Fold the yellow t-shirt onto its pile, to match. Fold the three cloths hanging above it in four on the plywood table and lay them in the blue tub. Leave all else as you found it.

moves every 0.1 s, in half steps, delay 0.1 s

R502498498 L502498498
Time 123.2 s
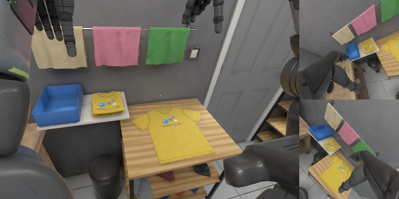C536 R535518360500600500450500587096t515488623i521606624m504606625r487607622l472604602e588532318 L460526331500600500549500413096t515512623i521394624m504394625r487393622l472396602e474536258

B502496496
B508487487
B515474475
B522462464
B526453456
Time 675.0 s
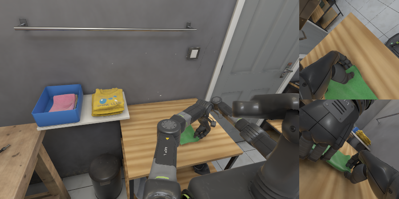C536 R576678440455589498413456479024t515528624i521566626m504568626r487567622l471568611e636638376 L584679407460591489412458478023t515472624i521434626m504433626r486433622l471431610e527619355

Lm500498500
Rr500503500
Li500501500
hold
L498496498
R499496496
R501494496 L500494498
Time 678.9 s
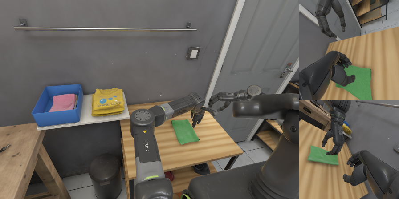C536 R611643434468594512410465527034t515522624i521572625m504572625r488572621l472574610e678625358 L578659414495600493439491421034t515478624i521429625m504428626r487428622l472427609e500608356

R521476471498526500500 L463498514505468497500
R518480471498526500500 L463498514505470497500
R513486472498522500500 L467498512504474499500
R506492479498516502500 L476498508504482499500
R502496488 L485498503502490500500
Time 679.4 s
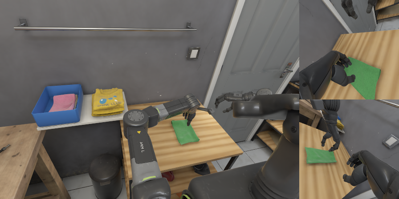C536 R616639428471594517418466546034t515522624i521572625m504572625r488572621l472574610e689619346 L570659418499600497461496408034t515478624i521429625m504428626r487428622l472427609e494608354

R499498494500502500500 L494498501500496500500
hold
R498496498
hold
hold
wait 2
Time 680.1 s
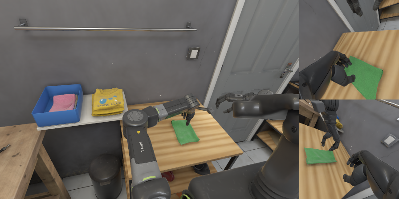C536 R616639427471594518419466548034t515522624i521572625m504572625r488572621l472574610e690618345 L569659419499600497464497407034t515478624i521429625m504428626r487428622l472427609e493608354

hold
L497500506500494500500t500505500i500494500m500495500r500495500l500494500
L495504515498486500500
L495510528496476501500e533496506
L494514535496470501500t500502500
L493518537498468502500
L492522535500466500500
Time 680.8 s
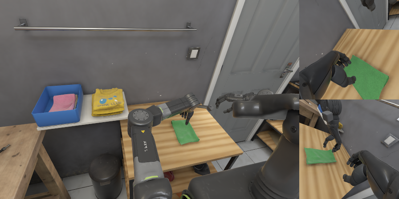C536 R616639427471594518419466548034t515522624i521572625m504572625r488572621l472574610e690618345 L568662426499600494481494402044t515483624i521423625m504423626r487423622l472421609e501608356

R496496497 L492524535500466500500
L490526535500466500500
L490528535502466500500
L490528533504468501500
L494536523504474501500
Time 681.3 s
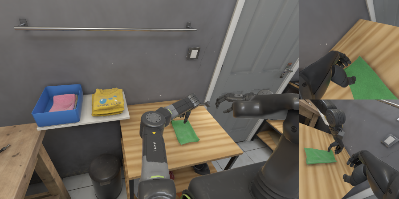C536 R616639427471594518419466548034t515522624i521572625m504572625r488572621l472574610e690618345 L566668435501600493509493401045t515483624i521423625m504423626r487423622l472421609e511611356

L495540515504480501500
L497538508
L496528501
L498514498
hold
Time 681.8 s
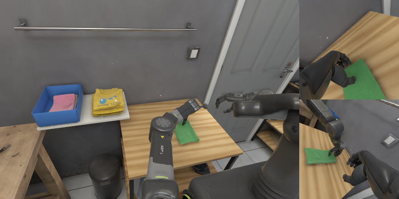C536 R616639427471594518419466548034t515522624i521572625m504572625r488572621l472574610e690618345 L565678439502600495524495403045t515483624i521423625m504423626r487423622l472421609e519617356

hold
hold
L499498496
L499502496
L496504497
L496504497
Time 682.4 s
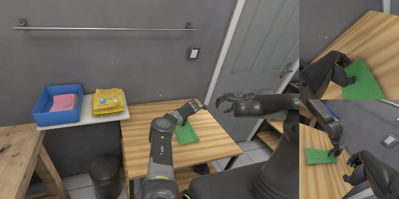C536 R616639427471594518419466548034t515522624i521572625m504572625r488572621l472574610e690618345 L565679439502600495523495403045t515483624i521423625m504423626r487423622l472421609e519618356

hold
L499500496
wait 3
L498498498
L498500498
L498502498
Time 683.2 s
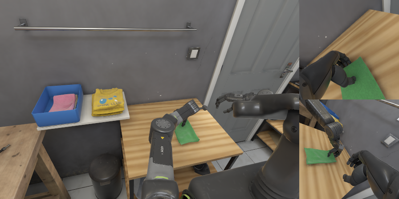C536 R616639427471594518419466548034t515522624i521572625m504572625r488572621l472574610e690618345 L565680439502600495523495403045t515483624i521423625m504423626r487423622l472421609e520618355

L499504496
L499504496
L499506496
hold
hold
